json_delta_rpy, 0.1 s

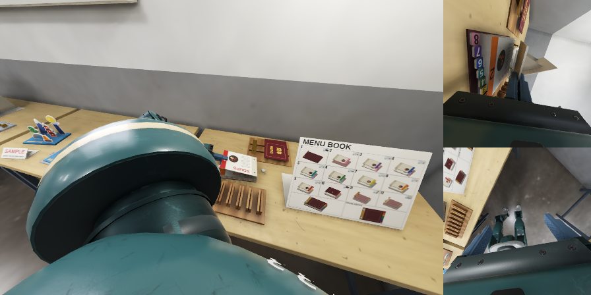R 375 -182 457, 0 0 -100, 0 -100 0, 110. L 368 522 72, 76 -63 -17, 13 -11 99, 2. Base. Head 59 40. Camera 73 73 601, 40 65 -64, 86 -52 0

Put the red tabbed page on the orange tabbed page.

{"left": {"position": {"x": 0.3, "y": -0.2, "z": -1.8}, "grip": 0.00}}
